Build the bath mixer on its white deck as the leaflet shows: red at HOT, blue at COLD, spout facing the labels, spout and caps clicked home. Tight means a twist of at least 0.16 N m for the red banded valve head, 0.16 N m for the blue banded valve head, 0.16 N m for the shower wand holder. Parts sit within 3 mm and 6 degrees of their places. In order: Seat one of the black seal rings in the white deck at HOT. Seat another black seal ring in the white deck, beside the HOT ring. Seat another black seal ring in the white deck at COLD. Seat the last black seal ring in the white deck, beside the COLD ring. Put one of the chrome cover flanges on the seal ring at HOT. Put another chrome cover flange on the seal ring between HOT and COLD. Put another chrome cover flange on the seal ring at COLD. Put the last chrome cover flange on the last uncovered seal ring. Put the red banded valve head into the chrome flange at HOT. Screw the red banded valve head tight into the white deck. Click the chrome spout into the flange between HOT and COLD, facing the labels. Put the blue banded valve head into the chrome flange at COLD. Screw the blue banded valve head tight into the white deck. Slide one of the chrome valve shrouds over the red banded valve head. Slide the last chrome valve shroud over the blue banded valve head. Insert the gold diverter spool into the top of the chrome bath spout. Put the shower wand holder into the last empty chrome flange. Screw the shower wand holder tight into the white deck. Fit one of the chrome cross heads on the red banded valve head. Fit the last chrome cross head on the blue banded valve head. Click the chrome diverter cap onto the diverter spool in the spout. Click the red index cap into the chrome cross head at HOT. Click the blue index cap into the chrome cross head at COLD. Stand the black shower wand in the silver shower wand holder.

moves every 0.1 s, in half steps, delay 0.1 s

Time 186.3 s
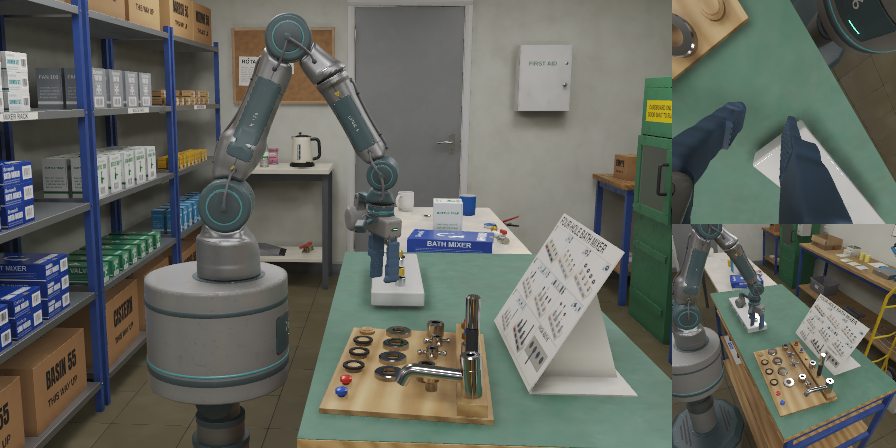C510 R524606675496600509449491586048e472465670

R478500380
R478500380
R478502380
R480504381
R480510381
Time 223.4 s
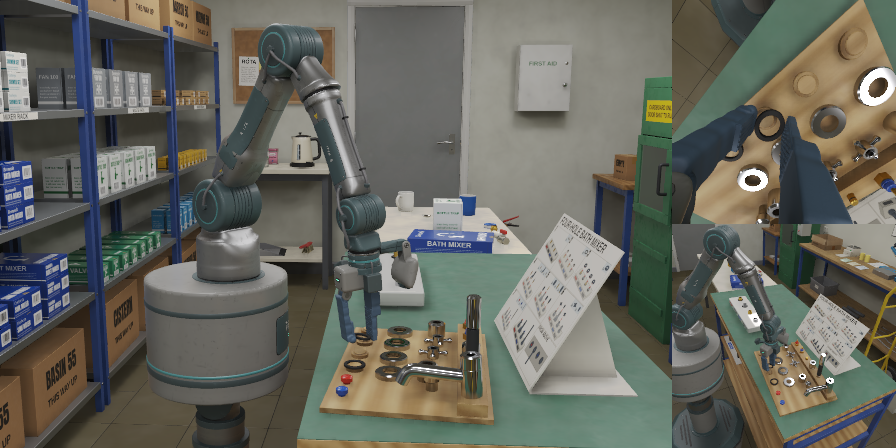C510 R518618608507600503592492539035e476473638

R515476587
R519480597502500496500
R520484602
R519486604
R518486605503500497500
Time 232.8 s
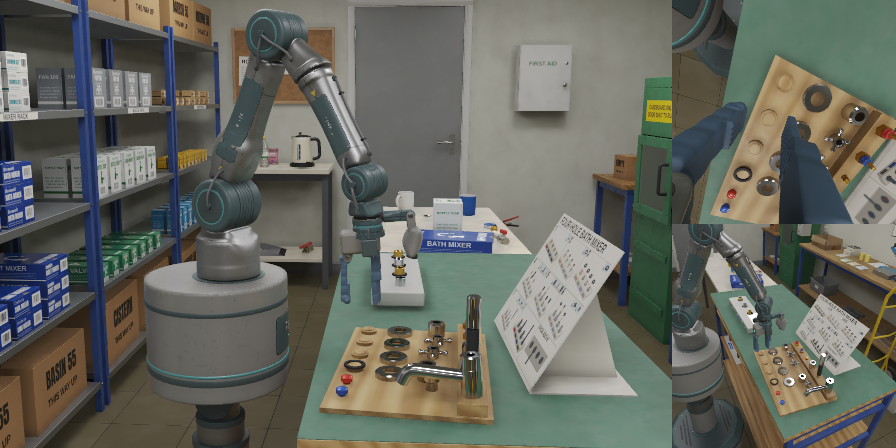C510 R518606620507600501600493497047e467466650

R467506385498510500500
R468508386498508498500
R468514390498506500500
R470518400496504500500
R478516424
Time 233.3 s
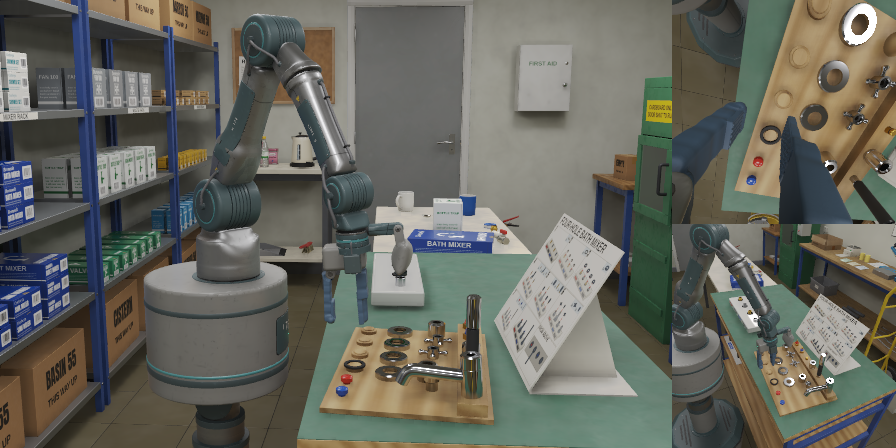C510 R510609591508600501599492489047e467471634

R486512449
R493506477
hold
hold
hold
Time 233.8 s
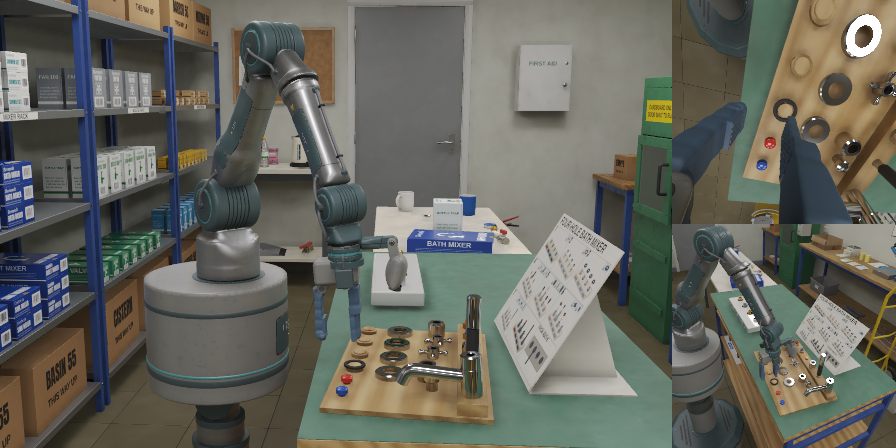C510 R508611582508600499599492488047e467473630

hold
hold
hold
R498498504
hold
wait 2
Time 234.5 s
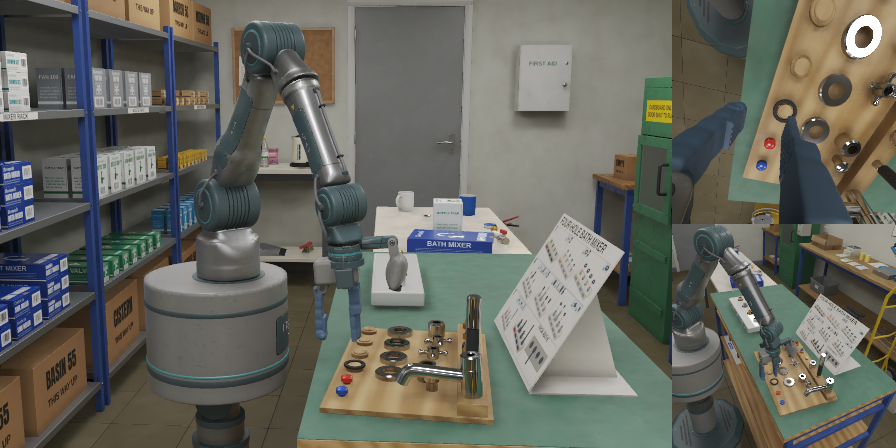C510 R508612582508600499599492488047e468473630

R518518502
R536540502
R538554502
R528552501
R512542503
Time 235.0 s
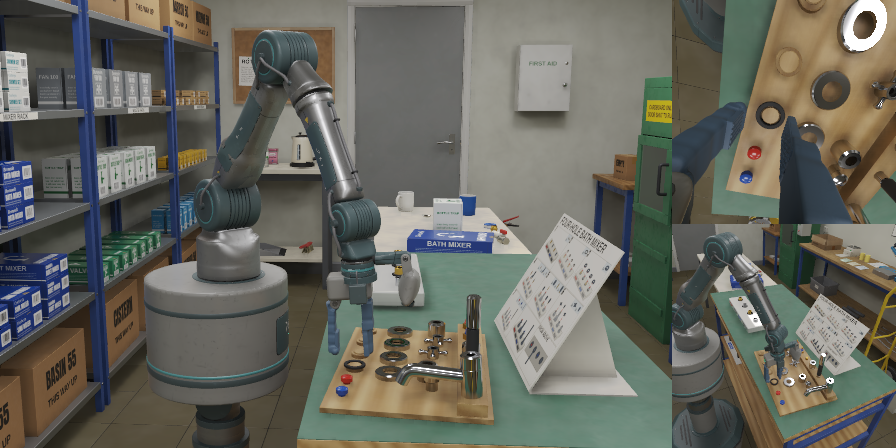C510 R515622582507600499599493488047e476480624

R502530502
R494514503
R490504503
hold
R496500502
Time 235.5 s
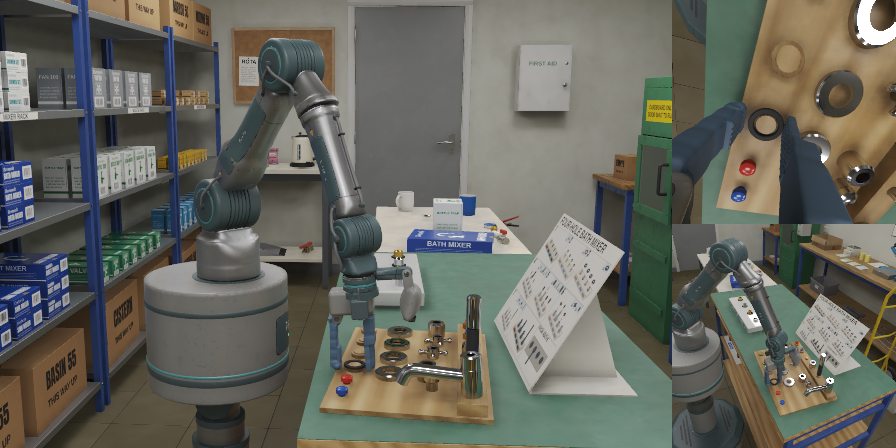C510 R515626582508600499599492488047e477482622

hold
hold
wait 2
R496498502
R496500502
hold
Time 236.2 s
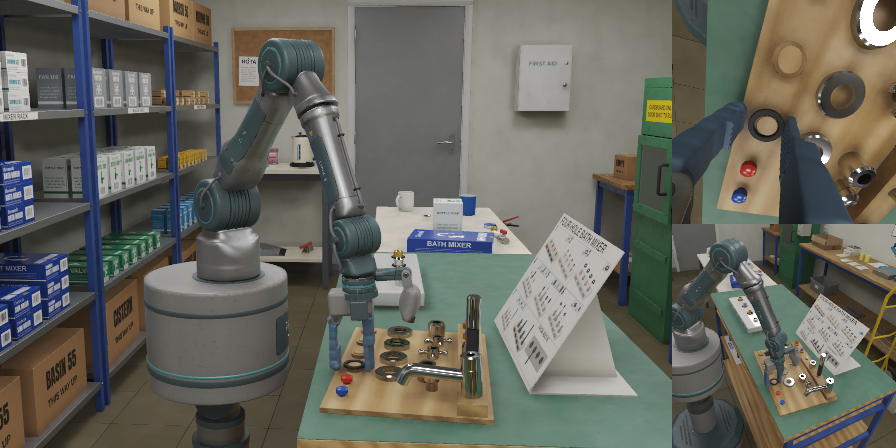C510 R514627582508600499599492488047e477482622

hold
R498498500500502500488
hold
hold
hold
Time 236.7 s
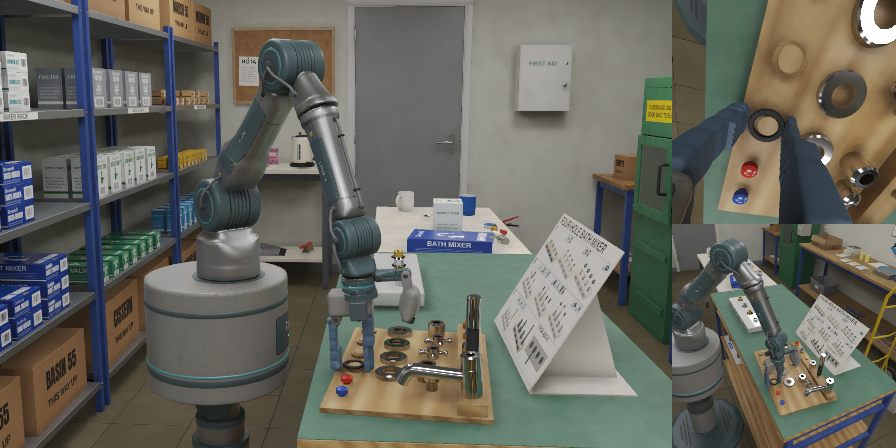C510 R514627582508600499599492488041e477483622

hold
R498496502
R498494502500500500492
hold
R500492502
R502494502
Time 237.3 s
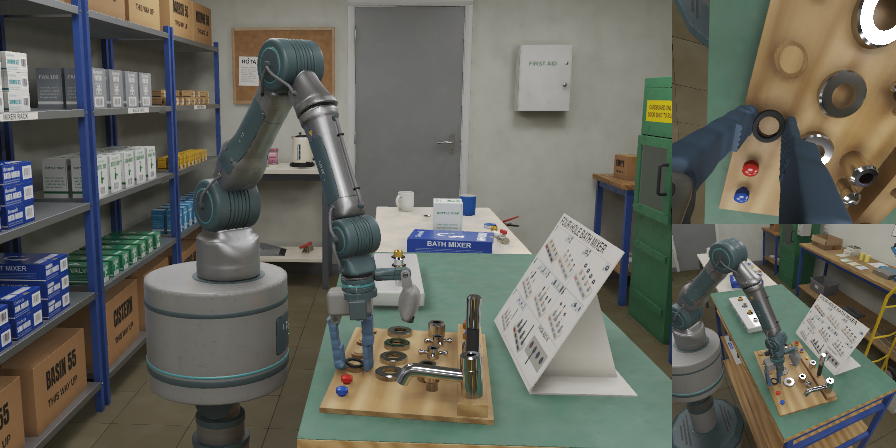C510 R514626582507600499599493488034e477482622

R502494502
hold
R498498502
hold
hold
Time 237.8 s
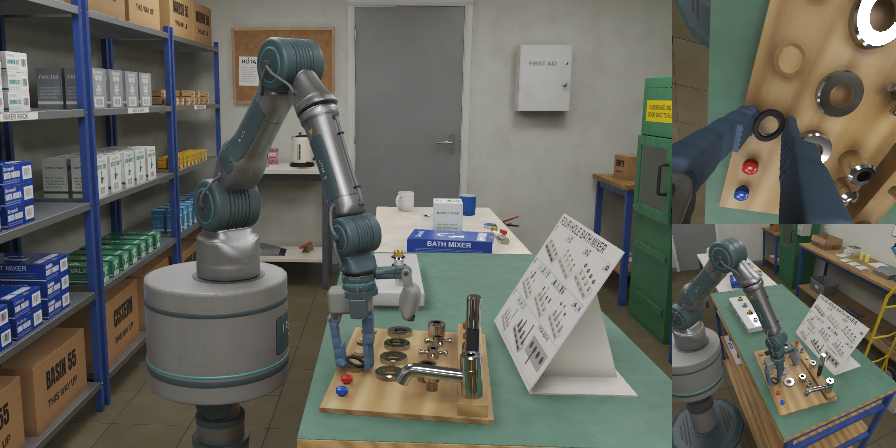C510 R514626582507600499599493488033e477482622

hold
hold
R498494502
R498490502500498500500
hold
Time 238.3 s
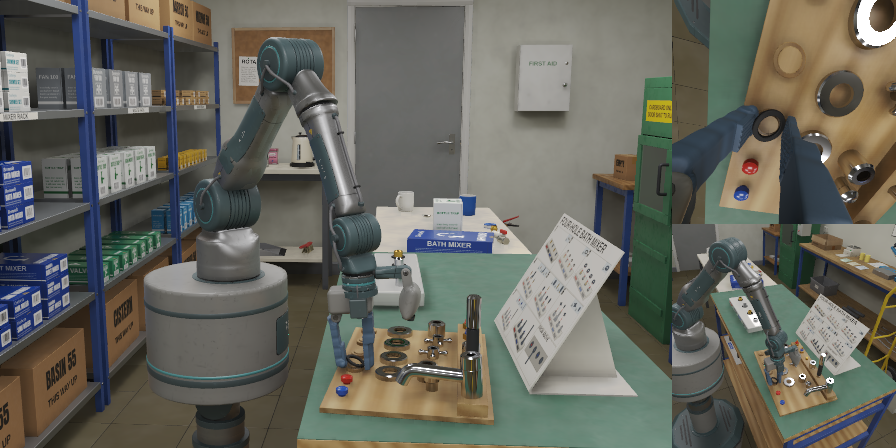C510 R514625582507600499599492488033e477482623

hold
hold
R500500502
R500502502500500498515
hold
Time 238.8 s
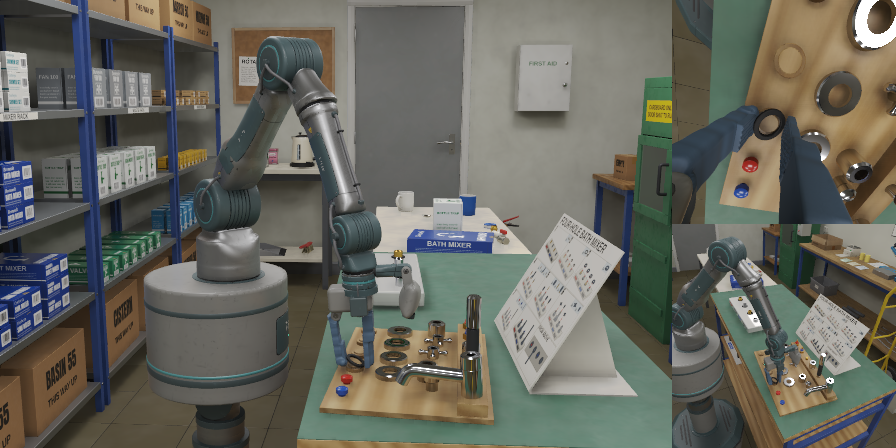C510 R514625582508600499599492489033e477482623

R498500500500500500500
hold
R498496502
R498482502
R496468502
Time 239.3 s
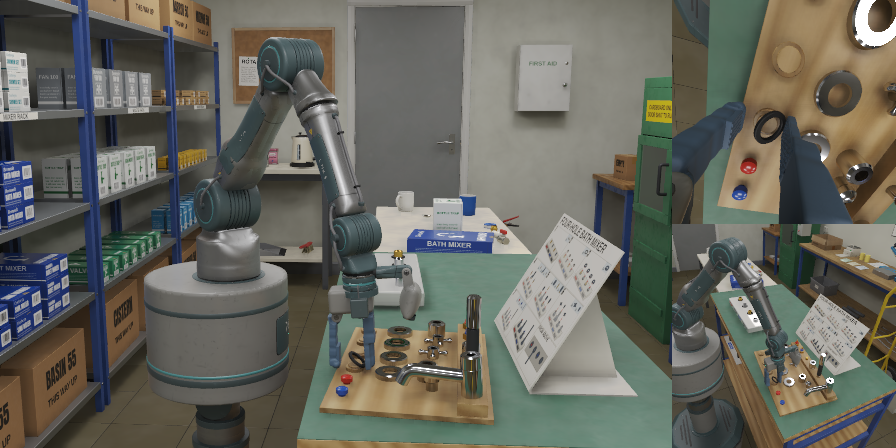C510 R515625582508600499599492488048e476481623

R484448504
R472440505
R470446503
R476462505
R486480504
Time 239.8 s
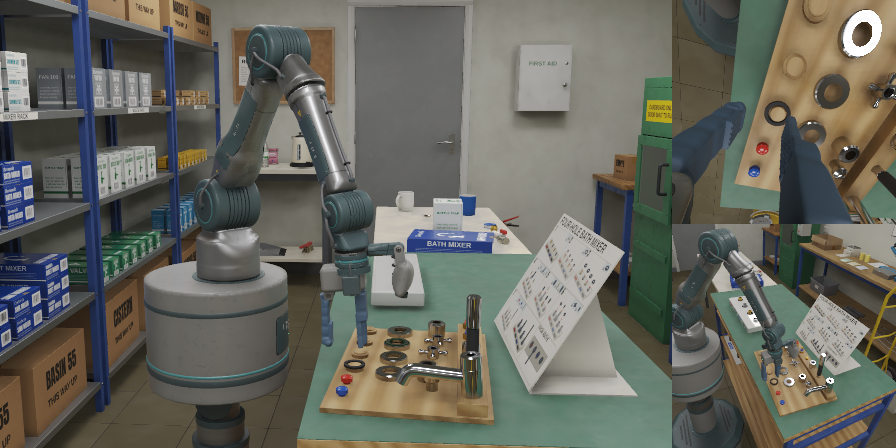C510 R510613583508600499599492488048e469474630

hold
hold
hold
R516518500
R530540498
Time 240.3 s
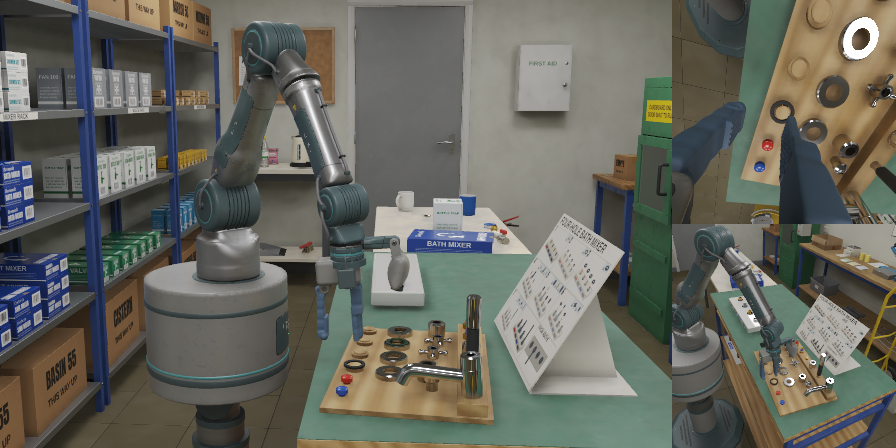C510 R509612583508600499599492488048e469474629

R534556500
R524554501
R510542501
R500528502
R494514503
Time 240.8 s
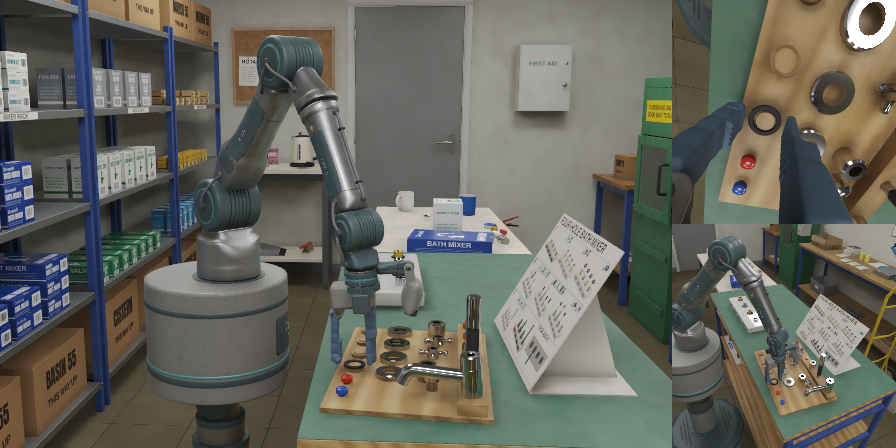C510 R515625582507600500599493488048e477482623

R492504503
R492500503
hold
R498500502
hold
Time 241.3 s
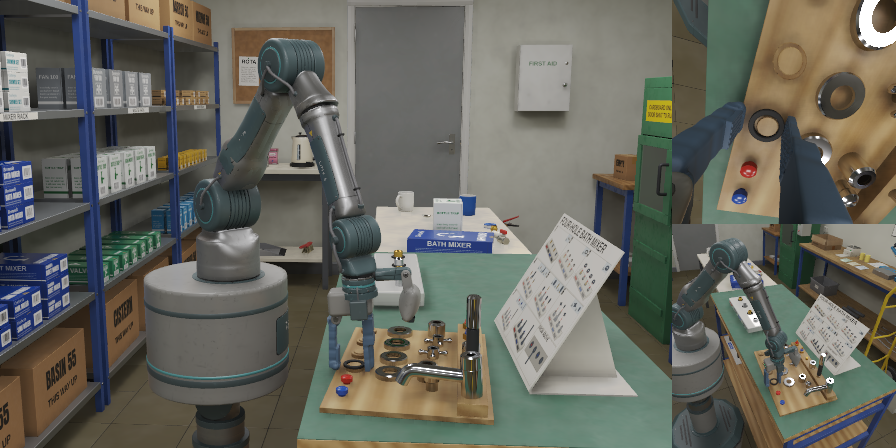C510 R514627582508600499599492488048e477482622

hold
hold
R496496500
hold
hold
R496498502
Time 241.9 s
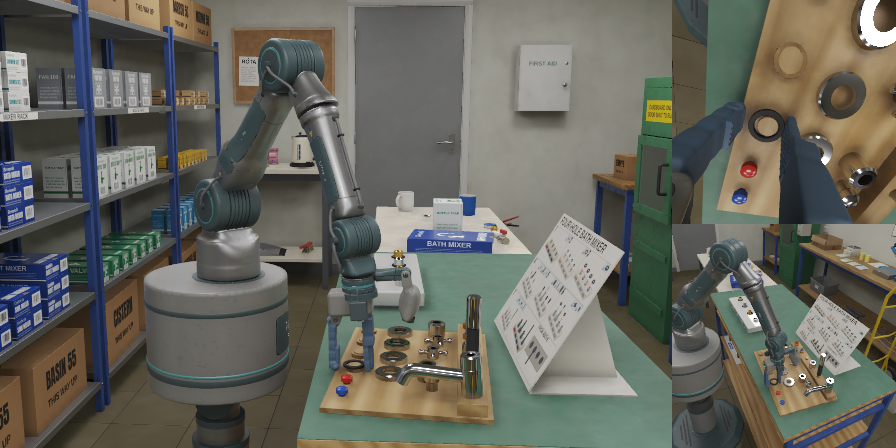C510 R514627582508600499599492489048e477482622

R496498502500500500487
hold
hold
hold
hold
R498496502500500500492
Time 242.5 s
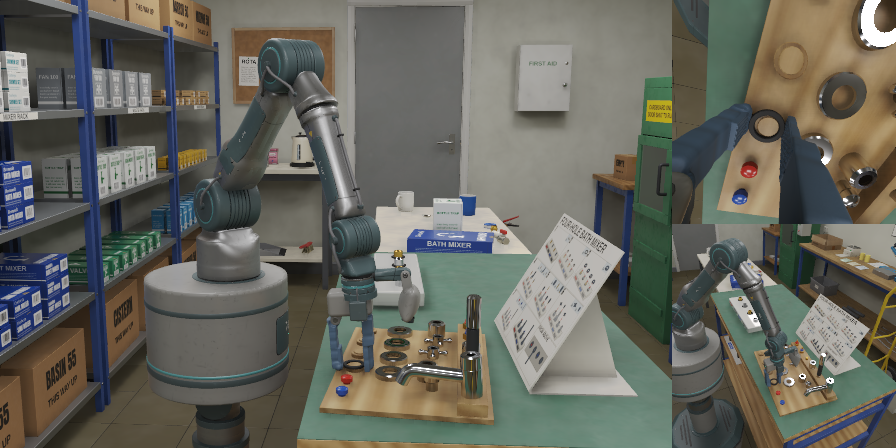C510 R514627582508600499599492489041e477482622

R498494502
R498492502
R498490502
R500492502
hold
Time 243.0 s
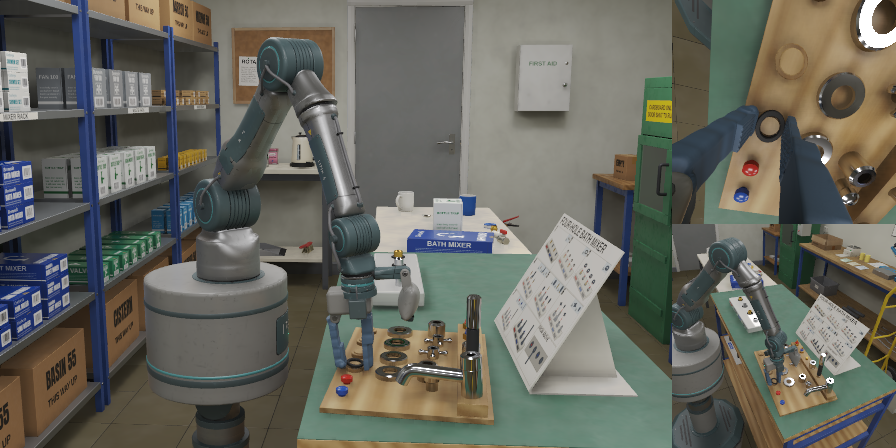C510 R514626582508600500599492488033e477482622

hold
R498492502
R498488502
hold
hold
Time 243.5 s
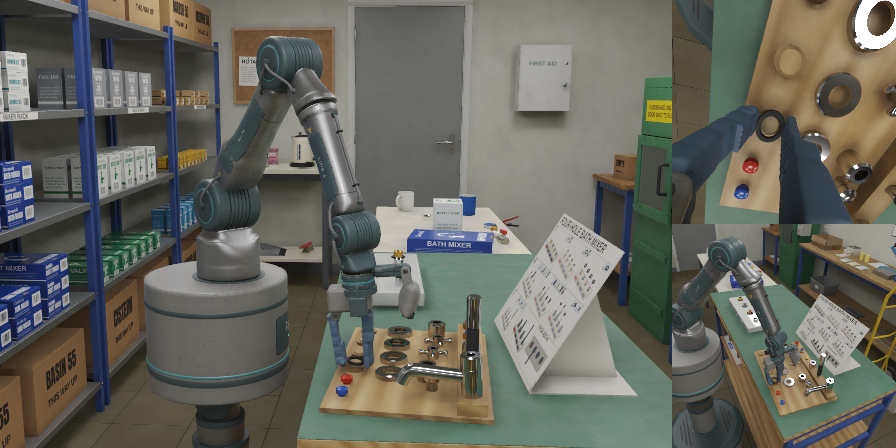C510 R514624582508600499599492489033e476481623

hold
R500490500
R498484500
R498484502
R498488502
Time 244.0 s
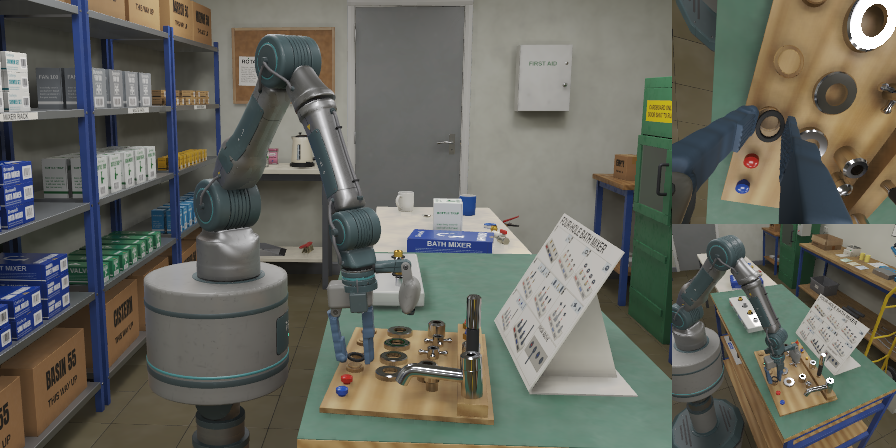C510 R514622582508600499599492489033e475480624

hold
hold
hold
R499484510
R503470522
R507466541
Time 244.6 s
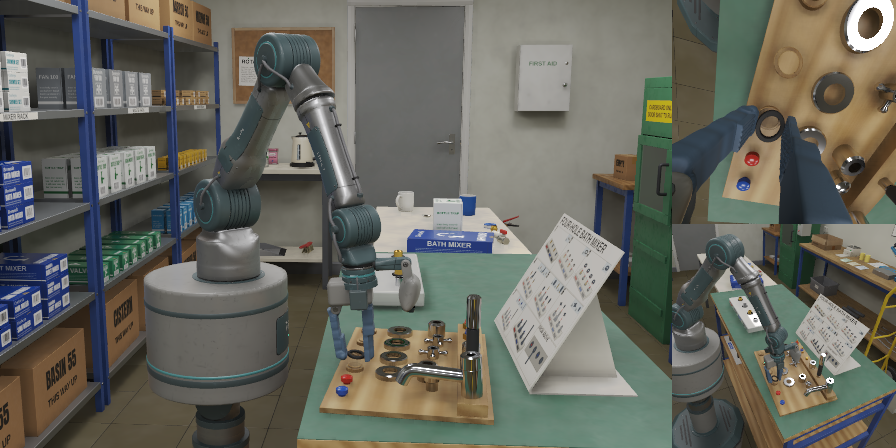C510 R514620583508600499599492489033e474478627

R513472563500500498500
R517476581
R519478592
R520482598500500498500
R520484598
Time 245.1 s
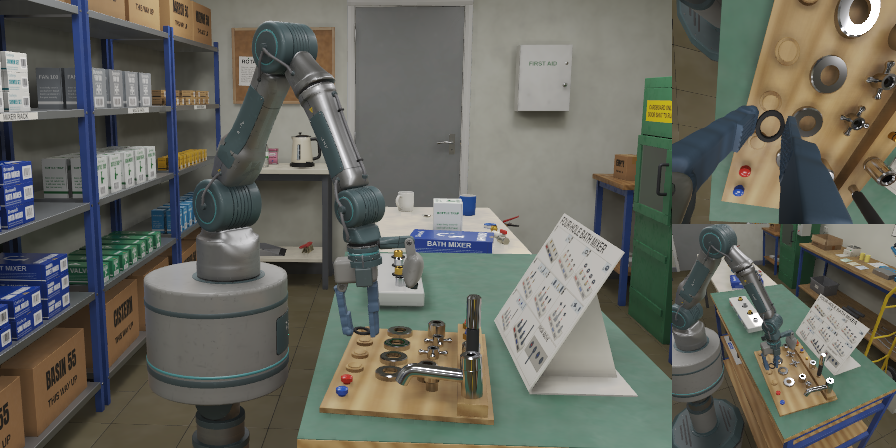C510 R518614602509600499599491488033e473471641

R520486598
R522486600502500498500
R522486600
R520486600
R520484600502500498500
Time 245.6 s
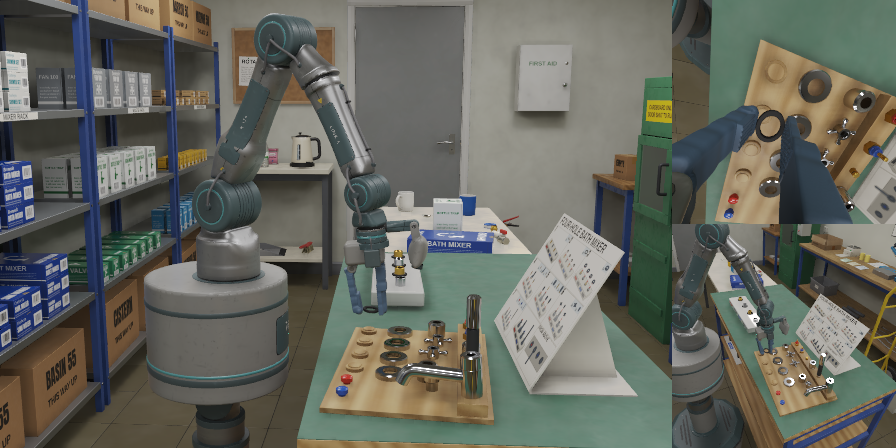C510 R524611627510600498599490488033e473467655

R522484600
R522486600
R522486600
R520486600502500498500
R521486602
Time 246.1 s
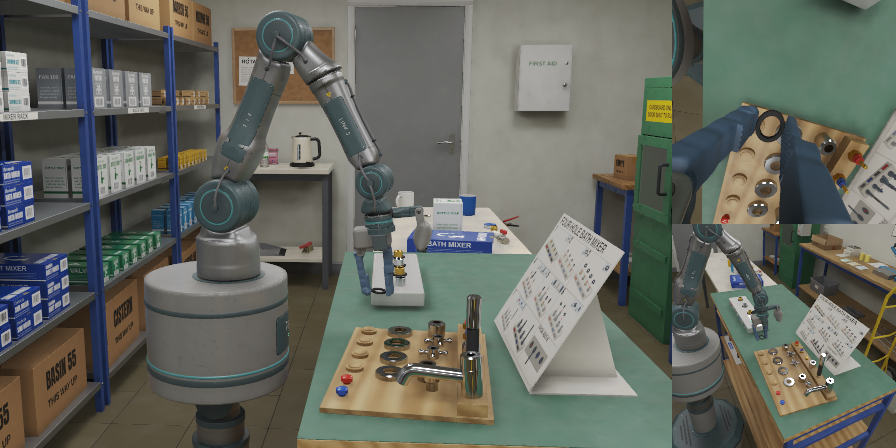C510 R530608653510599497599489488033e471464667

R521486602504498498500
R520486600
R520486598502500498500
R522486600502500498500
R522486600
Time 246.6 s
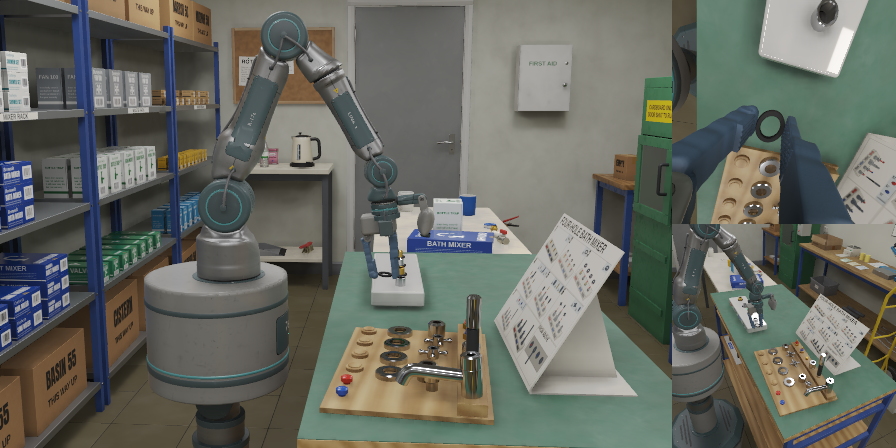C510 R535604679512599497599488488033e471464677

R522486596
R518488586
R515490577502500498500
R513490563
R510492549
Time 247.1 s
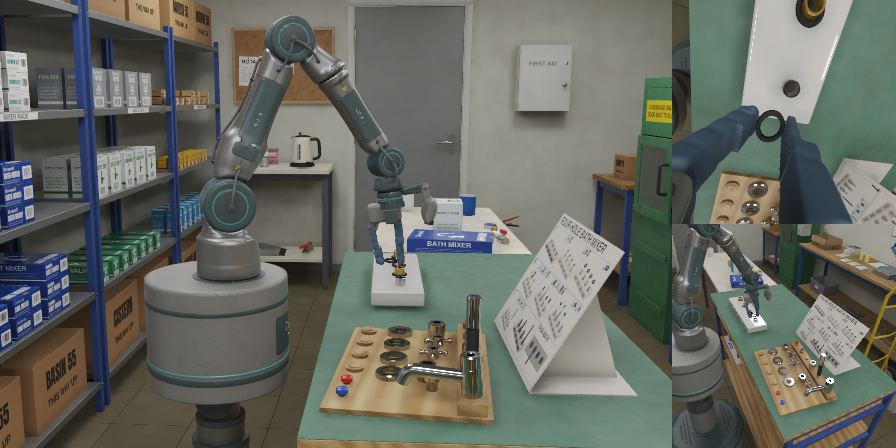C510 R540602701513599497598487488033e473466686

R506494534
R503496522
R501496510
hold
hold
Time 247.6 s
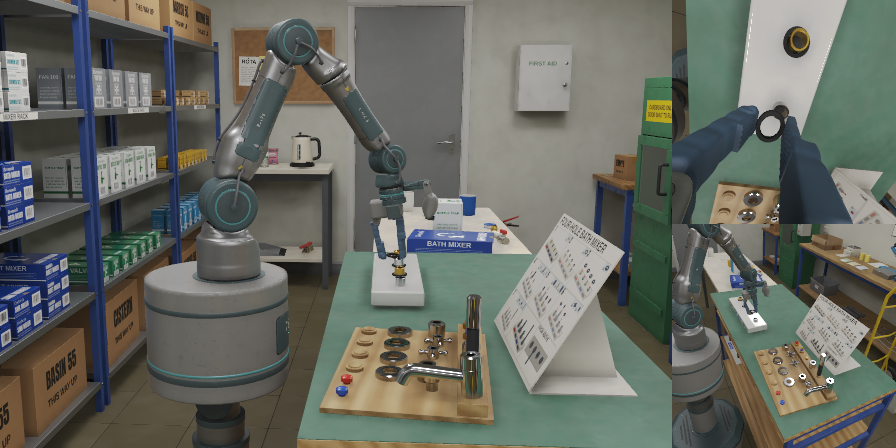C510 R542601708513599498598487488033e474466688

hold
hold
R498496496
hold
R498498496
hold
